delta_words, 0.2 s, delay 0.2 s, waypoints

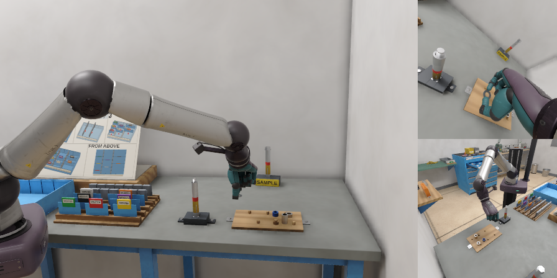R 68 390 977, 1 100 0, 23 0 97, 10, tips 18 28 107, 18 61 108, 6 45 63, -10 42 56, -22 42 51. Base. Camera 473, -1 21 98, 100 4 0

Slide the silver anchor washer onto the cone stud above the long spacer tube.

R left 58 up 38 away 10 cw 1 tipleft 1 close 10t500502497i501492496m500500500r500499501l501499501 B500500500
